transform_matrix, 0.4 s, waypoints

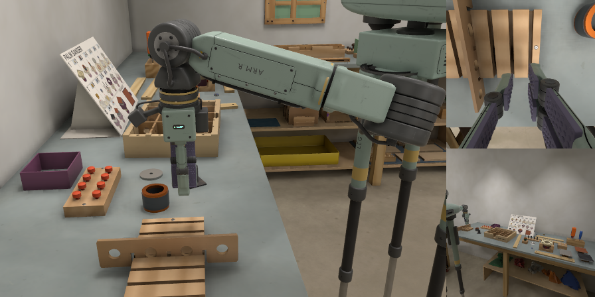R 744 -26 122, 0 -1 -100, -51 -86 1, 19. Base. Camera 1038 568 455, -50 -78 -38, -84 54 -1
matrix: 0.862 -0.506 -0.005 0.744 -0.506 -0.862 -0.007 -0.026 0.000 0.009 -1.000 0.122; gripper: 0.019
base: 0.000 0.000 0.000

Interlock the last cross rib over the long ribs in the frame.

matrix: 0.867 -0.499 0.000 0.782 -0.499 -0.867 0.000 0.046 0.000 0.000 -1.000 0.109
